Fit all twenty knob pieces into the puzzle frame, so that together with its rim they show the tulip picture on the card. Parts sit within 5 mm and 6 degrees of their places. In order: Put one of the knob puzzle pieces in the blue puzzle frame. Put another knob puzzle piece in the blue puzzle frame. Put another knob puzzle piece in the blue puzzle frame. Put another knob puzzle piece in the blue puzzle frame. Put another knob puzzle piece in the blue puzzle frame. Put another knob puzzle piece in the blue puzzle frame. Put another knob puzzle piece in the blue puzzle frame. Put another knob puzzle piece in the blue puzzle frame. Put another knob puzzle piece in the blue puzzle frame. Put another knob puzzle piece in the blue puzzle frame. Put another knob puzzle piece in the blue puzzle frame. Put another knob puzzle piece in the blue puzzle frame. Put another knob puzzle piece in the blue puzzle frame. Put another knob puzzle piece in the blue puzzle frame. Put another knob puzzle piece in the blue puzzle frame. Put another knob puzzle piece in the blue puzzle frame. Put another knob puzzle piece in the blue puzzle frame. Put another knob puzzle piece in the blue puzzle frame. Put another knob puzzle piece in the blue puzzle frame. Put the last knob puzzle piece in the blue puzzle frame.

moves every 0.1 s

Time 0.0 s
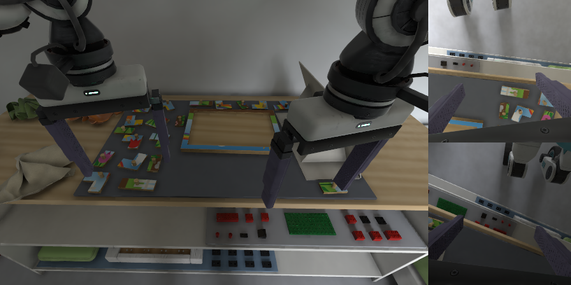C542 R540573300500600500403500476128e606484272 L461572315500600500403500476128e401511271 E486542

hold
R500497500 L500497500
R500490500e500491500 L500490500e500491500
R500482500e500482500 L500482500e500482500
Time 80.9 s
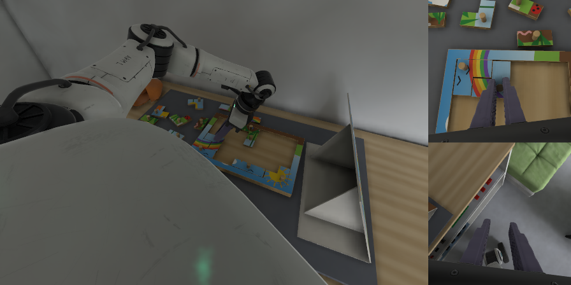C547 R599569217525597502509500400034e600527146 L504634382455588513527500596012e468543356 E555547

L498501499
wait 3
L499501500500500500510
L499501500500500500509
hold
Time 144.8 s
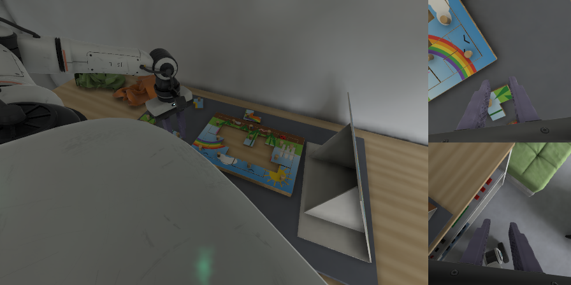C547 R599569217525597502509500400034e600526146 L467626373500600500425500434034e407535333 E555547

L439500510500492500500
L438501509500491500500
L438500510500491501500
L439500510500492501500e486499478
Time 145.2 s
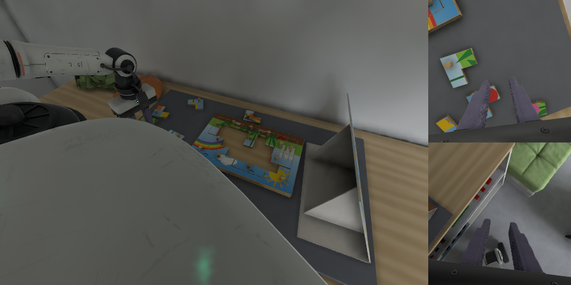C547 R599570217525597502509500400034e600527146 L439626377501600500435500424034e397532321 E555547

L444504509500493501500e490501483
L451509508500493500500e494501489
L463512506500495501500e498503497
L476513504500497501500
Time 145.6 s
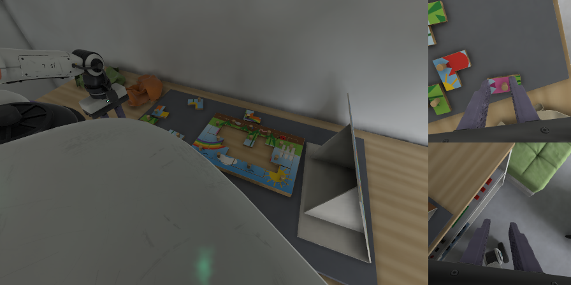C547 R600569217525597503509500400034e600526146 L417630381501600500442500418034e394533316 E555547

L488509503501498501500
L496503501
L499500500
L500500500500500500500
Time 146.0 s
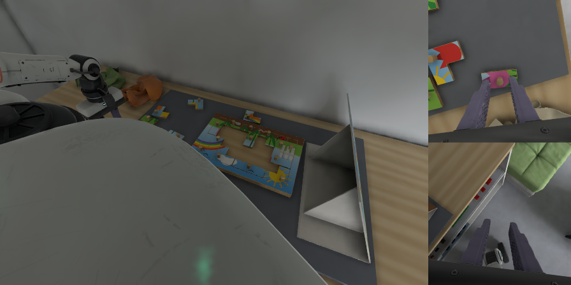C547 R599570217525597502509500400034e600527146 L414632381500600500444500417034e394534316 E555547

hold
hold
L500505500
L500512500500500500493
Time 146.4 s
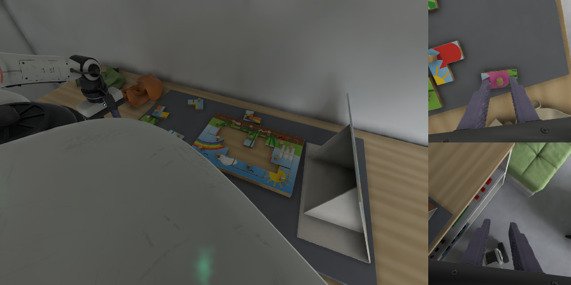C547 R599570217525597502509500400034e600527146 L414633382500600500444500417034e394534316 E555547

L500514500
L500511500
L500506500
hold
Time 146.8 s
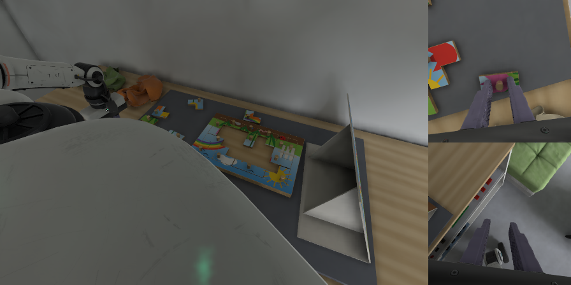C547 R599570217525597502509500400034e600527146 L414638382500600500444500417027e395535318 E555547

hold
L500500500500500500473
hold
hold
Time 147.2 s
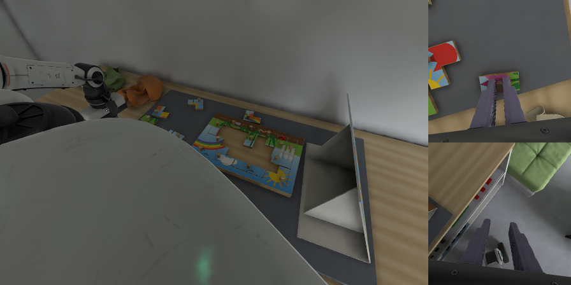C547 R599570217525597502509500400034e600527146 L414638382500600500444500417012e395535318 E555547

hold
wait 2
L500489500
L501478500500499500500
L506475500500494500500e497498495
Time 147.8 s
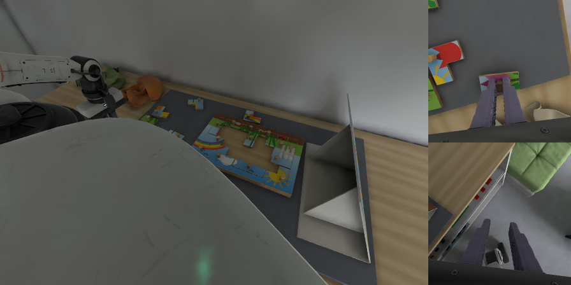C547 R600570217525597502509500400034e600527146 L415632382500600500445500416012e395533316 E555547

L514478502500487500500
L524484504500477500500
L533491505499468500500
L539496505499463500500e510502517
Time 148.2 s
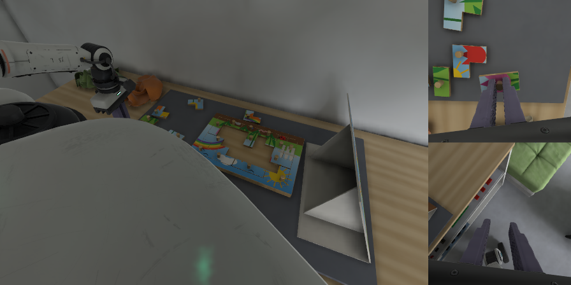C547 R599569217525597502509500400034e600527146 L427625383500600500482500402012e396532319 E555547

L542499505500459500500e512504519
L543500506501458499500e513502519
L543501506501458499500e516504522
L543500506500458499500e517504521
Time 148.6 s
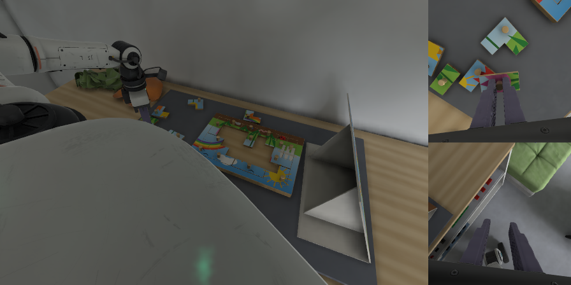C547 R600569217525597502509500400034e600527146 L446625386500600500545500410012e402534327 E555547

L543500506500458500500e519505522
L543500505500457500500
L543499506500457500500
L542500506500458500500
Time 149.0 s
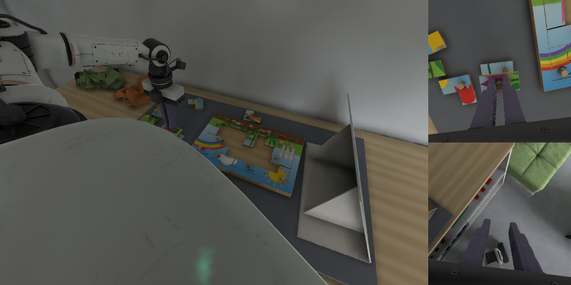C547 R600569217525597502509500400034e600526146 L465625388500600500590500456012e412535337 E555547

L543500506501458500500
L542500506501457500500
L542500506500457499500
L543500506500458499500
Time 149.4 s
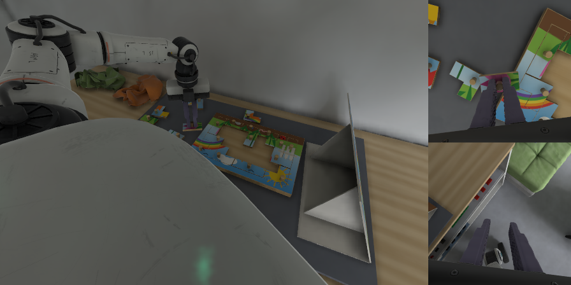C547 R599569217525597502509500400034e600526146 L484625390500600500598500520012e424538346 E555547

L543500505500458500500
L542500505500458500500e535502516
L542500506501458500500
L539500506501462500500
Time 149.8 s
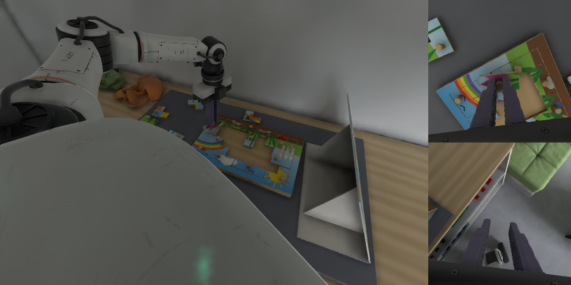C547 R599570217525597502509500400034e600527146 L503626393500600500567500574012e440540353 E555547

L532503504500468500500
L523504503500477499500
L514507502501486499500
L506513501501493500500
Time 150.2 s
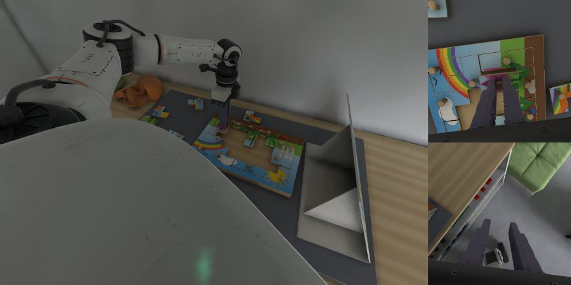C547 R599570217525597502509500400034e600527146 L512628394500600500541499591012e449542355 E555547

L502518500
L500513500
hold
L499500500
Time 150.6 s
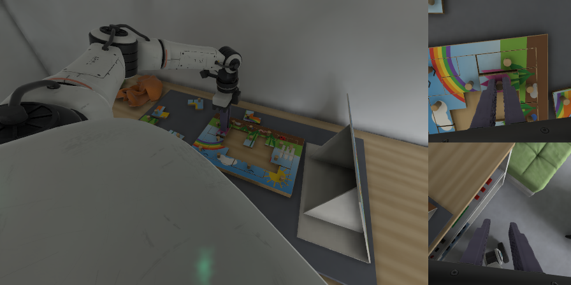C547 R600570217525597502509500400034e600527146 L512633394500600501541499591012e451544355 E555547

hold
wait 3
L500501500
L500502500
L500504499499500500500
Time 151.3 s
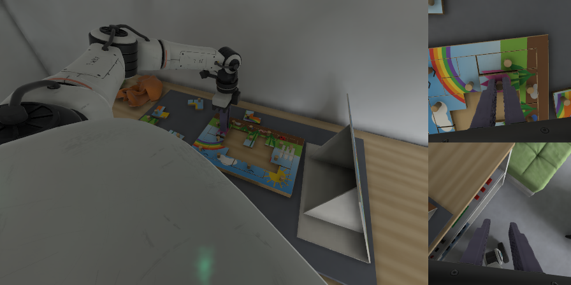C547 R599570217525597502509500400034e600527146 L512633394500600501541500591012e451544355 E555547

L500506499
L500505500
L500503501
L499502501
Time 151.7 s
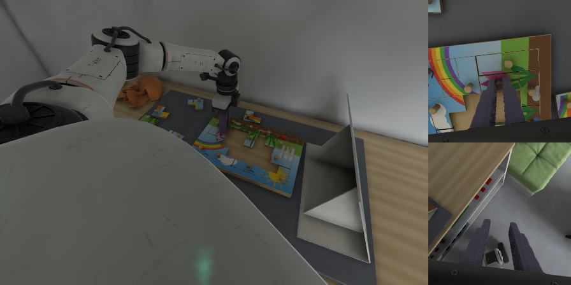C547 R599570217525597502509500400034e600527146 L512635394500600500541500591012e452545355 E555547

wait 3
L500500500500500500510
L500500500500500500509
hold
hold
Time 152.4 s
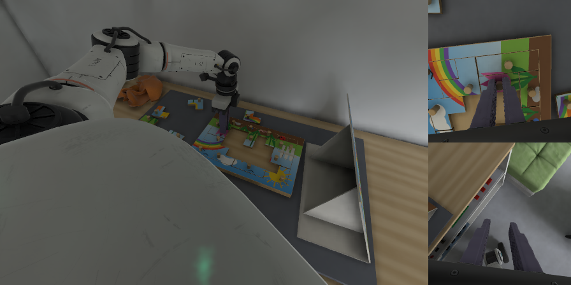C547 R599570217525597502509500400034e600527146 L511636394500600500541500591012e452545355 E555547

hold
hold
L500498500
L500489500
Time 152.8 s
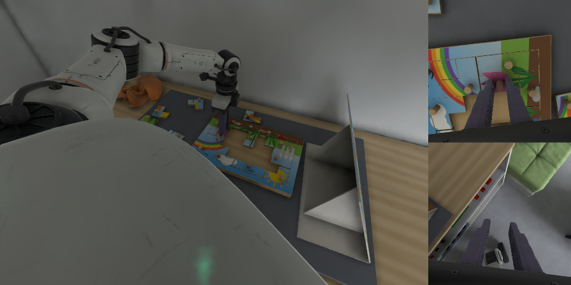C547 R599570217525597502509500400034e600527146 L511635394500600500541500591021e451545355 E555547

L497482500
L489483498
L477488497500500500513
L463491495
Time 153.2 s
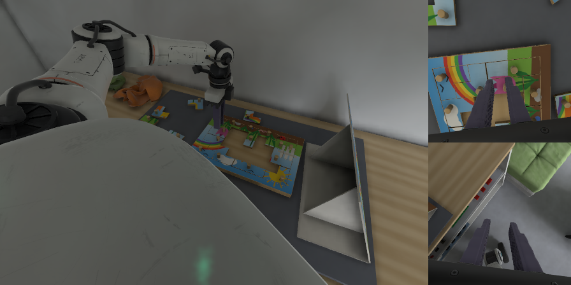C547 R599570217525597502509500400034e600527146 L504628393500600500541500591021e445542354 E555547

L451493493
L443497492
L441501492
L447506493
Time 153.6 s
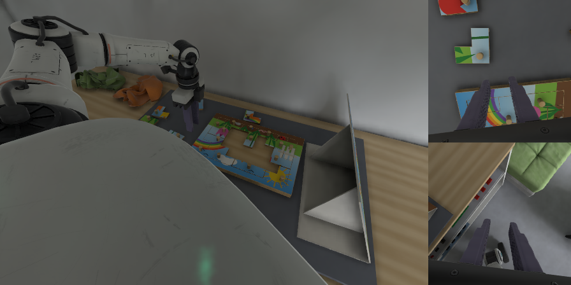C547 R600570217525597502509500400034e600527146 L479627390500600500541499591034e425538346 E555547

L456510494
L470513495
L482513497e492501495
L492507499e497502499
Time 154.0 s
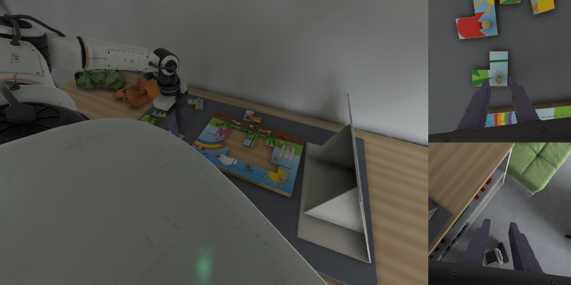C547 R600569217525597502509500400034e600526146 L467632388500600500541500591034e416536341 E555547

Le499501500
L500500500
hold
L500502500
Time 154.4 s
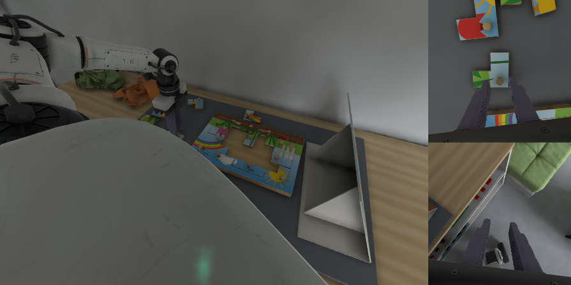C547 R600569217525597502509500400034e600526146 L467632388500600500541500591034e416536341 E555547

L500509500
L500514500500500500493
L500512501
L500508500
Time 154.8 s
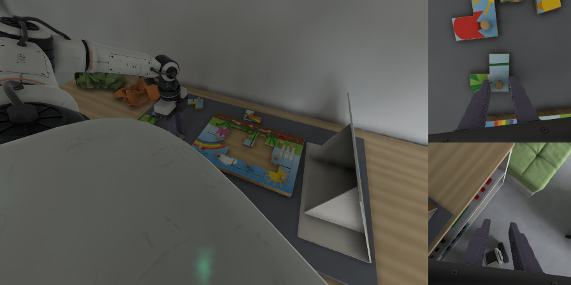C547 R599569217525597502509500400034e600526146 L467637388500600500541500591034e417537342 E555547

hold
hold
hold
L500500501500500500473
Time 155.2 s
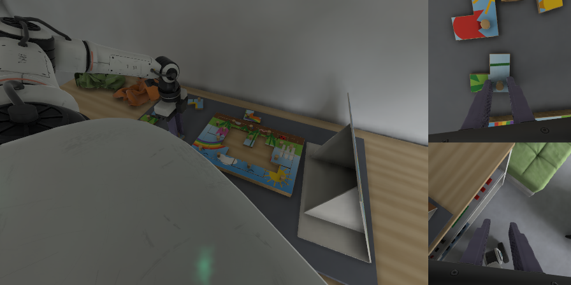C547 R599569217525597502509500400034e600526146 L467637388500600500541500591017e418537342 E555547

hold
L500500500
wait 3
L500489500
L501479500500501500500
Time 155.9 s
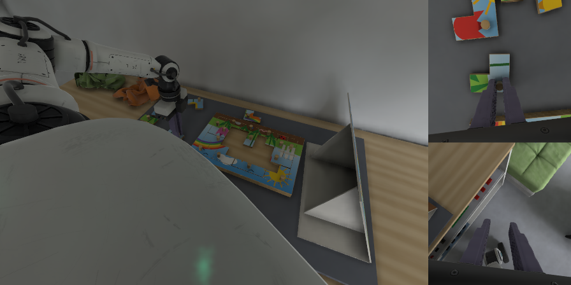C547 R599569217525597502509500400034e600526146 L467635388500600500541500591012e417536342 E555547

L505475499500507500500
L511478497500514501500
L520484496500523501500
L529491495500532500500
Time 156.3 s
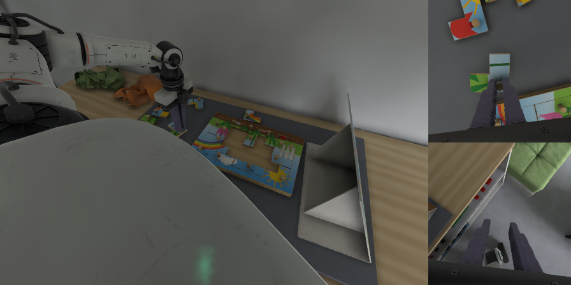C547 R600569217525597502509500400034e600526146 L472626387500600500559500580012e417536342 E555547

L534496494499538500500
L535499494500541500500
L536500494500542499500
Re499500500 L537500493500542499500e524502513
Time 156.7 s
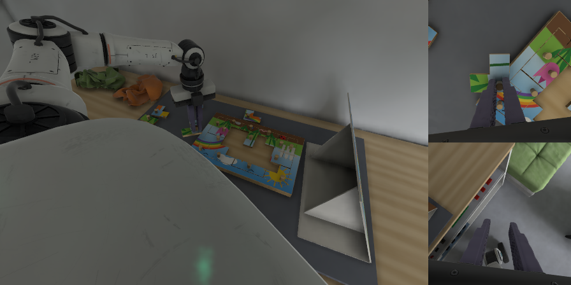C547 R599569217525597502509500400034e600526146 L488625384500600500595500531012e425539347 E555547

L537500493500542500500
L537499494501542500500
L535502493500542500500
L536500494500542499500
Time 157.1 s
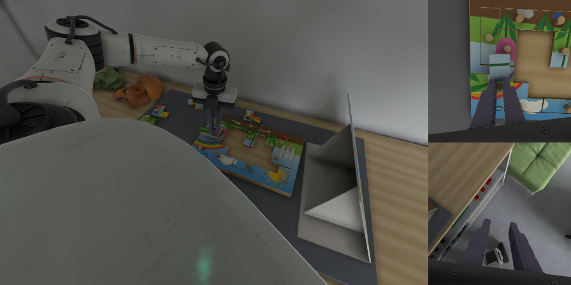C547 R599569217525597502509500400034e600526146 L504625381499600500594501467012e437540352 E555547

L537499493500543499500
L537500493500543500500
L536500493500542500500
L536500494500542499500
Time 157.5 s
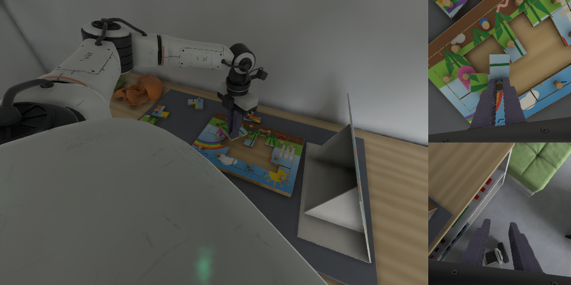C547 R599569217525597502509500400034e600526146 L520625378500600500554500416012e451542355 E555547

L536500494501543499500e533500504
L536500493501542500500
L533500494500537500500
L527502495500532500500
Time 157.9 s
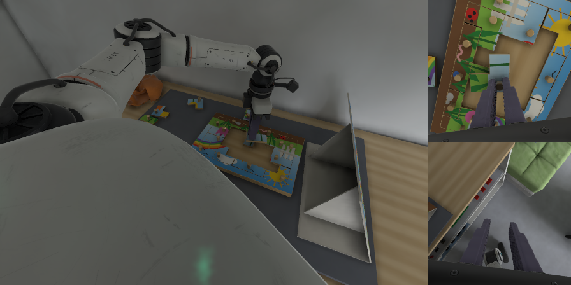C547 R599569217525597502509500400034e600526146 L536625375500600500494500400012e465542356 E555547

L519504497500523499500
L512507498500514499500
L506514499500507499500
L502519500
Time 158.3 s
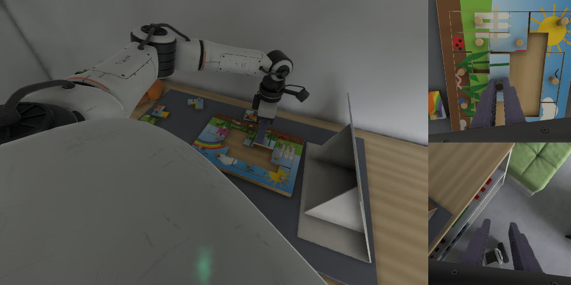C547 R599569217525597502509500400034e600526146 L542629374500600500470500405012e471544355 E555547

L500513500
hold
hold
hold
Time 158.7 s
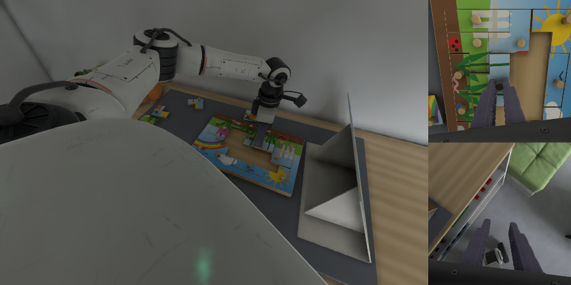C547 R599569217525597502509500400034e600526146 L542632374501600500470500405012e471546355 E555547

hold
L500501500500500501500
L500503500
L500505500
L500506501
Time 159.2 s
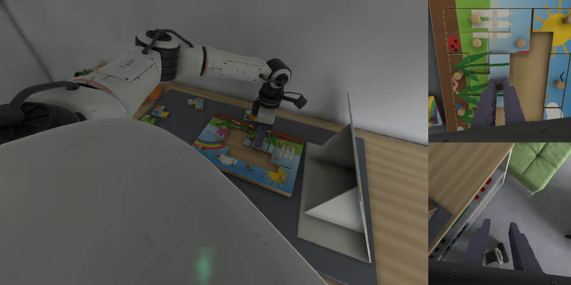C547 R599569217525597502509500400034e600526146 L542633374500600500470500405012e472546355 E555547

L500505501
hold
L500501501
L500501501
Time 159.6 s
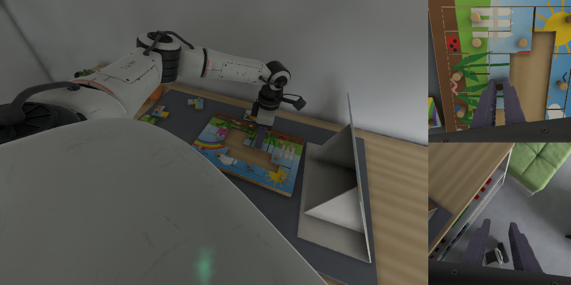C547 R599569217525597502509500400034e600526146 L542635374500600500470500405012e473547355 E555547

hold
hold
L500500500500500500510
L500500500500500500509
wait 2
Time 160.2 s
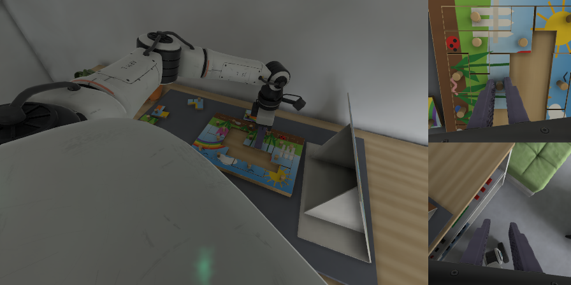C547 R599569217525597502509500400034e600526146 L542635374500600500470500405022e473547355 E555547

hold
hold
hold
L500494500
L500484500
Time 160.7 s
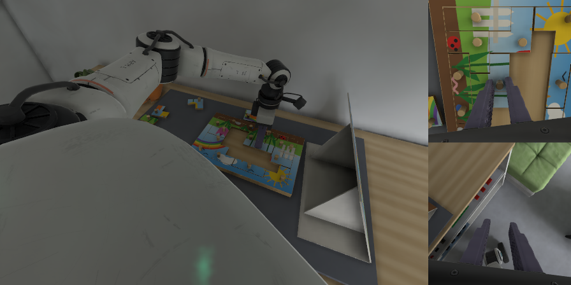C547 R599569217525597502509500400034e600526146 L542633374500600500470500405021e472546355 E555547

L495481501500502500500
L486485503500504500513
L474490506500507500500
L461493509500511500500
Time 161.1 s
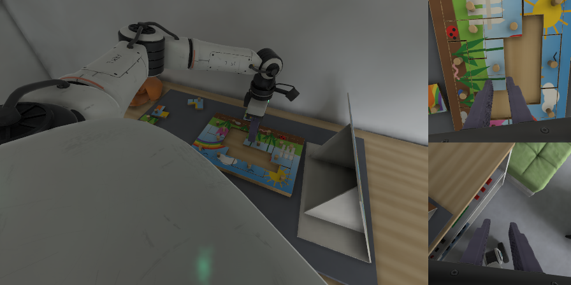C547 R599569217525597502509500400034e600526146 L533627376500600500462500408034e465543356 E555547

L453495510500514500500
L448498511499515500500
L446500512499515501500
L446501512500515501500
